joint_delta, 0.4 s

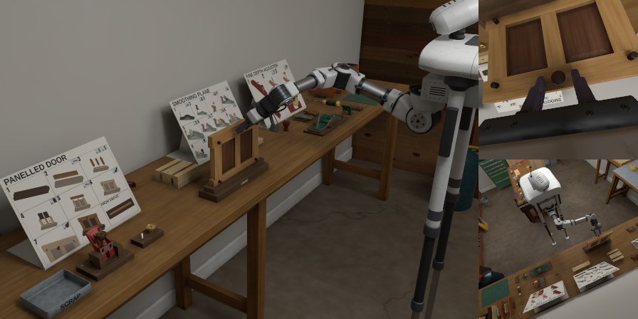R joints 5 108 -92 90 -118 84 -92, 819 354 242, 71 -1 -70, 2 100 0, 44. Torso joints 661. Base. Camera -194 1904 931, 51 -76 -41, -83 -55 0

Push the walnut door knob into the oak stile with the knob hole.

R488523534546564559533500
